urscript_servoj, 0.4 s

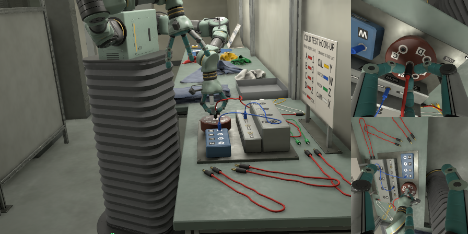R joints 120 56 -104 116 130 -106 -77, 475 -291 367, 26 -4 -97, -95 17 -26, 142, tips 0 -82 147, 71 41 147, -71 41 147. L joints 87 1 -111 87 105 -80 100, 474 -71 94, 10 -2 -100, -97 22 -10, 21, tips 0 18 132, 16 -9 133, -16 -10 132. Torso joints 456. Base. Camera 1059 -1486 561, -46 84 -29, 88 46 -8
servoj([2.1029, 0.9716, -1.8106, 2.0279, 2.2637, -1.8502, -1.3508]) # right
rq_move(0) # right
set_thumb([0.000, -0.082, 0.147]) # right
set_index([0.071, 0.041, 0.147]) # right
set_middle([-0.071, 0.041, 0.147]) # right
servoj([1.5168, 0.0128, -1.9307, 1.5198, 1.8239, -1.4009, 1.7411]) # left
rq_move(216) # left
set_thumb([0.000, 0.018, 0.132]) # left
set_index([0.016, -0.009, 0.133]) # left
set_middle([-0.016, -0.010, 0.132]) # left
set_torso([0.456])
set_base([0.000, 0.000, 0.0000])

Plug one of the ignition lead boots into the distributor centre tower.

servoj([2.1031, 0.9710, -1.8107, 2.0285, 2.2639, -1.8501, -1.3498]) # right
servoj([1.5097, 0.0055, -1.9204, 1.4704, 1.8733, -1.4168, 1.6908]) # left
rq_move(219) # left
set_thumb([0.000, 0.016, 0.132]) # left
set_index([0.014, -0.008, 0.133]) # left
set_middle([-0.015, -0.009, 0.133]) # left
set_base([0.000, 0.000, 0.0004])
